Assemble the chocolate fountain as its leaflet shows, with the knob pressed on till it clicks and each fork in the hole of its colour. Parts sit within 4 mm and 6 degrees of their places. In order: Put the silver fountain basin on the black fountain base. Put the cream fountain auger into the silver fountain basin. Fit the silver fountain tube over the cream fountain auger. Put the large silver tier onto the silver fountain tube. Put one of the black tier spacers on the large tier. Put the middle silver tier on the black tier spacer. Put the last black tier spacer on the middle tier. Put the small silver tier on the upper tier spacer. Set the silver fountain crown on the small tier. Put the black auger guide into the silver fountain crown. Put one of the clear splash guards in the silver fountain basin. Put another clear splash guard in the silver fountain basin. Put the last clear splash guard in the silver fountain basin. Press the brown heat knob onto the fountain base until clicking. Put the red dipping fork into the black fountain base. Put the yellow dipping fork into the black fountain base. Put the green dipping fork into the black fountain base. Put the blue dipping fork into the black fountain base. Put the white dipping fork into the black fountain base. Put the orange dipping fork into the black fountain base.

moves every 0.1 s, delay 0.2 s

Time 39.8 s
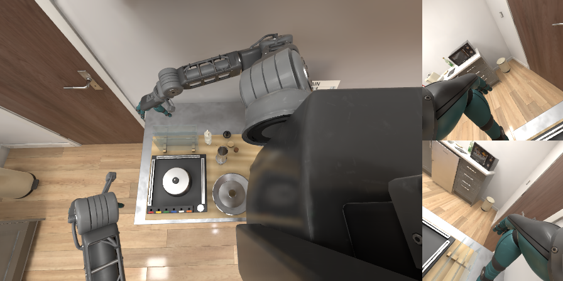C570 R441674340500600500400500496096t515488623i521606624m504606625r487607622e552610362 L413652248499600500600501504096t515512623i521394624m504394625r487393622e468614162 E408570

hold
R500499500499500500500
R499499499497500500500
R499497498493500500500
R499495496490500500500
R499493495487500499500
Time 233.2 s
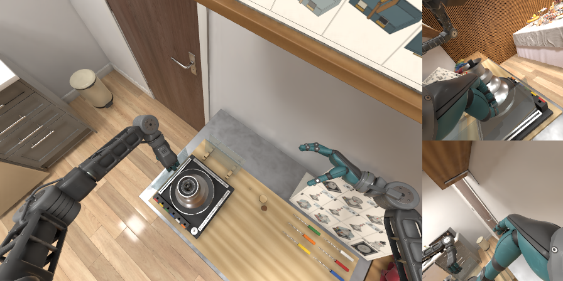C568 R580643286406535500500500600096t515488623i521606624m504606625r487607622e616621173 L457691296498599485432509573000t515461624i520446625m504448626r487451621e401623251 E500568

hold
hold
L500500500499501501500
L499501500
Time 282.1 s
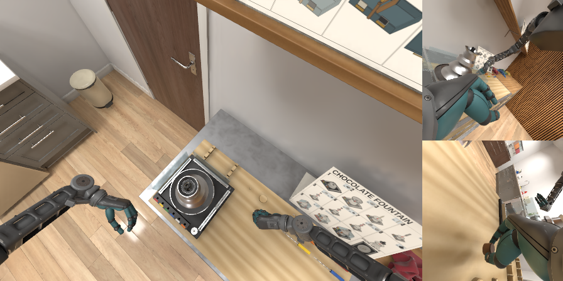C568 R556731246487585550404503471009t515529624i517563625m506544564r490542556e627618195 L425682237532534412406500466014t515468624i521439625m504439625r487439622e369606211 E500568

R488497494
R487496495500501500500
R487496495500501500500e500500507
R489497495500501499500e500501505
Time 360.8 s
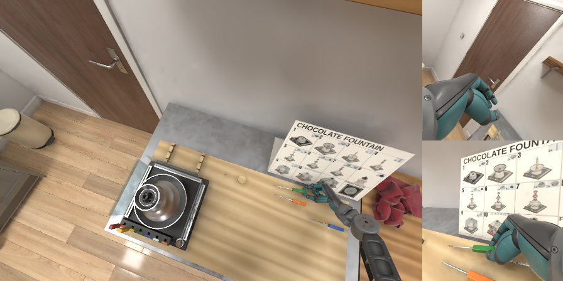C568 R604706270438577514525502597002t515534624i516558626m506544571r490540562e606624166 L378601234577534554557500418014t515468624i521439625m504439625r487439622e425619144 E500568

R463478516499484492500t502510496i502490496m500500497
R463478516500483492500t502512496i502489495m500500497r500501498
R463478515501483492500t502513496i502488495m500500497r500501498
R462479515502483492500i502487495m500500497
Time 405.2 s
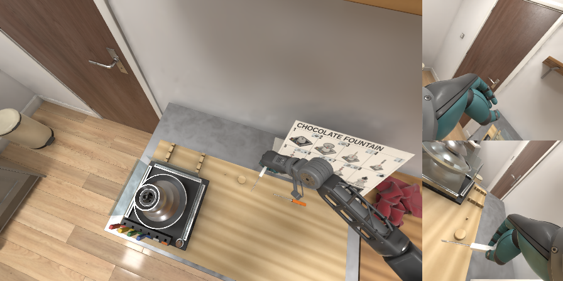C568 R552682294506599512415499553002t516534624i518556626m506545563r490543556e623621206 L378601235577534554557500418014t515468624i521439625m504439625r487439622e425619144 E500568

R457482508508483497500
R458477508508483498500e482514524
R460473506508483499500e483511523
R461469503508483499500
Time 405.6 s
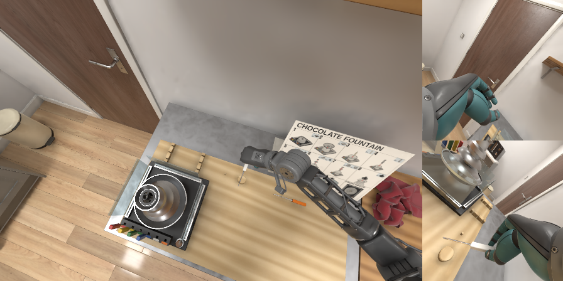C568 R533674298506597525405498530002t517534624i518556626m506545563r490543556e615628217 L378601235577534554557500418014t515468624i521439625m504439625r487439622e425619144 E500568

R464465500509484500500
R465464498509484501500
R467464493508483501500
R468463490508483501500
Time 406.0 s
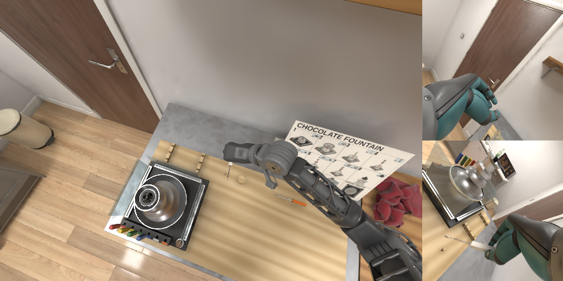C568 R518661299499593537400496509002t517534624i518556626m506545563r490543556e611629224 L378601235577534554557500418014t515468624i521439625m504439625r487439622e425619144 E500568

R470465486509483501500
R470468481508483502500t501515495
R471473477508484503500
R471476474508484504500
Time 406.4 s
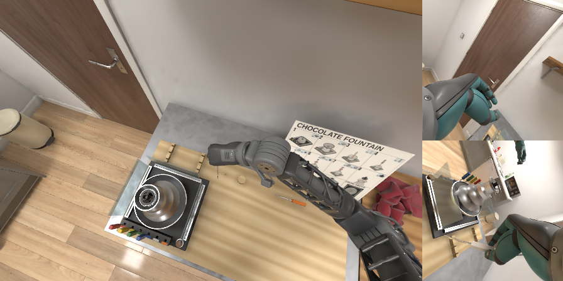C568 R504645294487587547402495482002t517534624i518556626m506545563r490543556e606629234 L378601234577534554557500418014t515468624i521439625m504439625r487439622e425619144 E500568

R472481470508483504500e488505506
R472486467507483504500e487506503
R471491464507483504500
R471494463507483505500
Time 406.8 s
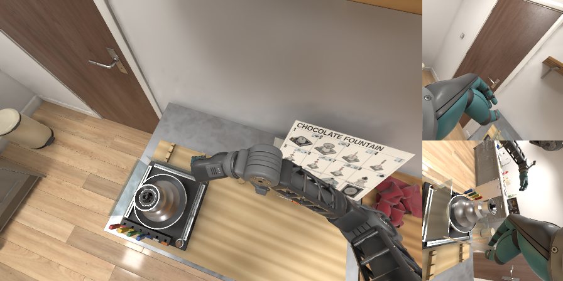C568 R490635283470580552410494458002t517534624i518556626m506545563r490543556e602630239 L378601235577534554557500418014t515468624i521439625m504439625r487439622e425619144 E500568

R472499461507484506500
R471502459506484506500
R471506458505483507500
R471509459505483507500
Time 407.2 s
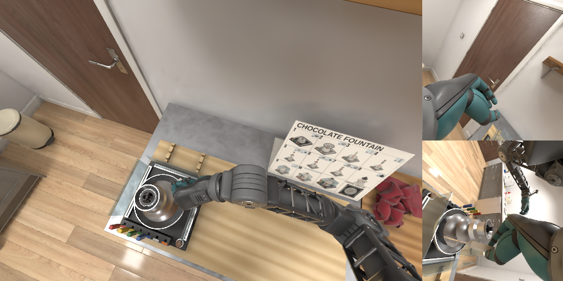C568 R477633266452572551423493436002t517534624i518556626m506545563r490543556e597633238 L378601234577534554557500418014t515468624i521439625m504439625r487439622e425619144 E500568

R472514458505484507500e487510491
R472517458504484507500e486510490
R474522460503485507500
R475525462503486507500
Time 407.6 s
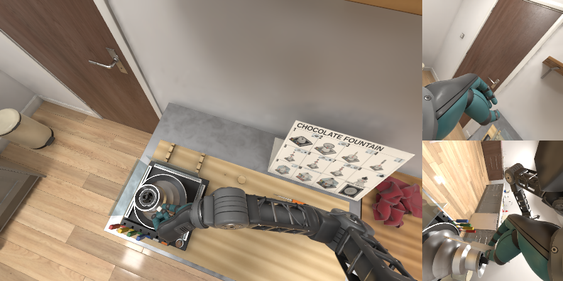C568 R462639244432561540444492417002t517534624i518556626m506545563r490543556e590638235 L378601234577534554557500418014t515468624i521439625m504439625r487439622e425619144 E500568

R478532465503487506500
R480537469502489505500
R486538478501492504500
R491536487500495503500
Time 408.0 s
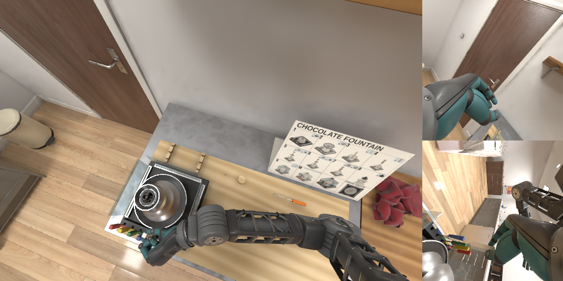C568 R453650230421553530460492409002t517534624i518556626m506545563r490543556e586640233 L378601234577534554557500418014t515468624i521439625m504439625r487439622e425619144 E500568

R496528494
R499519498500499500500
R500510499500499500500
hold
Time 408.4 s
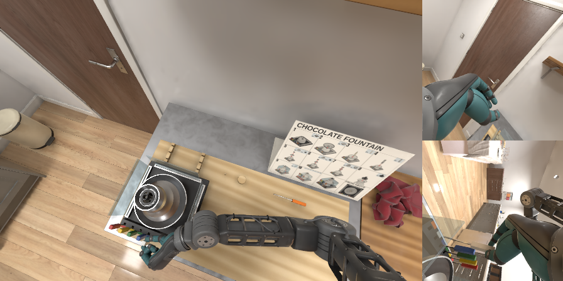C568 R449664225417550525466491406002t517534624i518556626m506545563r490543556e584640232 L378601234577534554557500418014t515468624i521439625m504439625r487439622e425619144 E500568

hold
hold
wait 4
R500500500501500499500
R499500500502500498500
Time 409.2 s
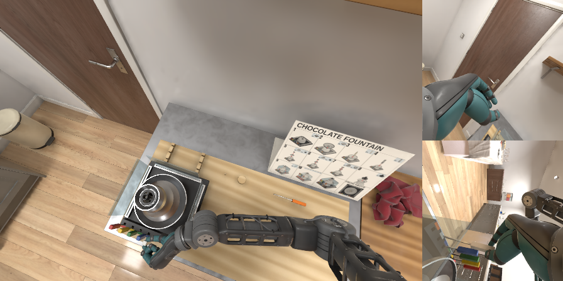C568 R449665225417550525467491406002t517534624i518556626m506545563r490543556e584640232 L378601234577534554557500418014t515468624i521439625m504439625r487439622e425619144 E500568

R498501500504501498500e496503495
R498501500504501497500
R499502500503501498500
R500502501
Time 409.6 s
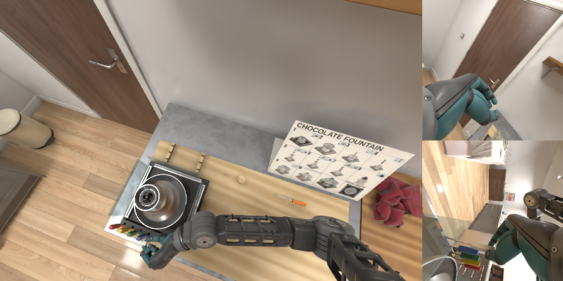C568 R449665225418551527466495406002t517534624i518556626m506545563r490543556e583641231 L378601235577534554557500418014t515468624i521439625m504439625r487439622e425619144 E500568

R500502500
hold
hold
hold
